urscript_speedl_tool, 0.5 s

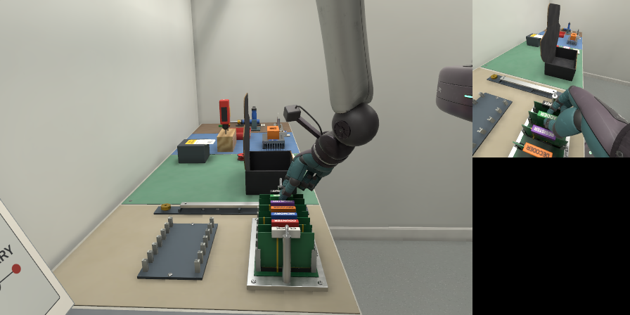R 94 285 691, -51 86 2, 10 4 99, 0, tips 15 37 124, 16 59 125, 6 45 63, -10 43 56, -22 41 51. Base. Camera 385, -1 27 96, 100 3 0

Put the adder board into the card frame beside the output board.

speedl(in_tool([0.000, -0.001, -0.001, 0.00, 0.00, 0.00]), a=5)
rq_move(236)
set_thumb([-0.002, -0.028, 0.006])
set_index([-0.002, 0.031, 0.006])
set_middle([0.000, 0.000, 0.000])
set_ring([0.001, 0.001, 0.002])
set_little([-0.002, 0.000, 0.001])
set_base([0.000, 0.000, 0.000])
